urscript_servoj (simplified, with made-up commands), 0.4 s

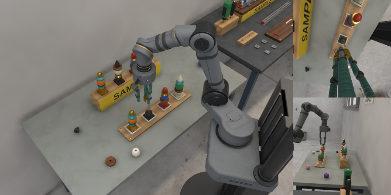R joints 49 -49 12 110 -18 68 43, 475 -117 1029, 0 1 -100, -88 -47 -1, 40. Torso joints 767. Base. Camera 276 707 2027, 14 -63 -76, -98 -22 0
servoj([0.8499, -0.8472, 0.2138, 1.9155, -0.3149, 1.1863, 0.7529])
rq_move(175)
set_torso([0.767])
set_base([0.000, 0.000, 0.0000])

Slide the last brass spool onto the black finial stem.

servoj([0.8767, -0.8562, 0.2265, 1.9589, -0.3065, 1.1255, 0.6997])
rq_move(186)
